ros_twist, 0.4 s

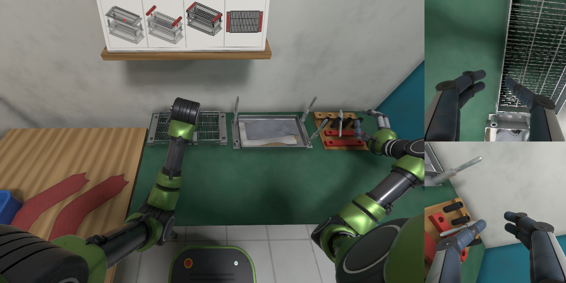R 587 -578 979, 99 2 -11, 11 -25 96, 31, tips 0 -24 145, 12 23 146, -12 23 147. L 574 77 881, 0 0 -100, 100 0 0, 33, tips 0 26 146, 12 -24 146, -12 -25 147. Base. Head 0 55. Camera 106 -2 1518, 57 0 -82, 0 -100 0

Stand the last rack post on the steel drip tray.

right_twist: {linear: {x: 0.069, y: -0.045, z: 0.006}, angular: {x: -0.85, y: 0.44, z: 0.46}}
right_gripper: {position: 0.031}
right_thumb: {thumb_x: 0.000, thumb_y: 0.000, thumb_z: 0.000}
right_index: {index_x: 0.000, index_y: 0.000, index_z: 0.000}
right_middle: {middle_x: 0.000, middle_y: 0.000, middle_z: 0.000}
left_twist: {linear: {x: 0.000, y: 0.000, z: 0.000}, angular: {x: 0.00, y: 0.00, z: 0.00}}
left_gripper: {position: 0.034}
left_thumb: {thumb_x: 0.000, thumb_y: 0.000, thumb_z: 0.000}
left_index: {index_x: 0.000, index_y: 0.000, index_z: 0.000}
left_middle: {middle_x: 0.000, middle_y: 0.000, middle_z: 0.000}
cmd_vel: {linear: {x: 0.000, y: 0.000}, angular: {z: 0.000}}
head: {pan: 0.00, tilt: 0.00}
